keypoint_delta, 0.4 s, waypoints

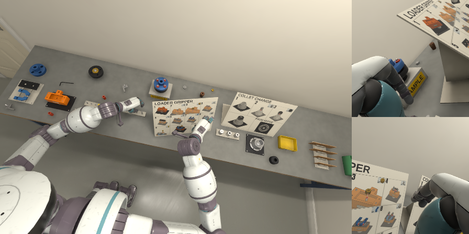R 254 923 291, 23 94 26, 63 -35 69, 119, tips 21 -14 152, 30 130 154, 6 130 155. L -137 1055 458, 23 95 20, -72 30 -62, 12, tips 22 -35 153, 24 -81 155, 8 -55 93. Base. Camera 1169, 10 93 35, 99 -11 0

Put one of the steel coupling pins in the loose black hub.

R500500500t500500500i500500500m500500500 L513553492498501498505498503t500500500i500500500m500500500 B500500500
